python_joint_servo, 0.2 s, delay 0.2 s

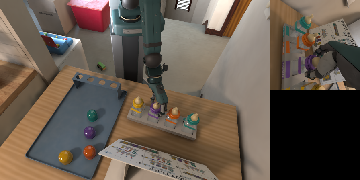R joints -5 39 114 -11 -16, 612 54 129, 6 -16 -99, 95 30 1, 58, tips 15 10 125, 22 83 126, 4 83 125. Torso joints 708. Base. Camera 1001 -118 812, -59 10 -80, 14 99 2
arm.servo_j([-0.088, 0.675, 1.990, -0.197, -0.275])
arm.gripper.move(0.058)
arm.move_thumb(0.015, 0.010, 0.125)
arm.move_index(0.022, 0.083, 0.126)
arm.move_middle(0.004, 0.083, 0.125)
torso.move(0.708)
base.move(0.000, 0.000, 0.000)

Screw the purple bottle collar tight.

arm.servo_j([-0.133, 0.703, 2.132, -0.591, -0.913])
arm.gripper.move(0.051)
arm.move_thumb(0.015, 0.015, 0.125)
arm.move_index(0.021, 0.080, 0.126)
arm.move_middle(0.005, 0.080, 0.125)
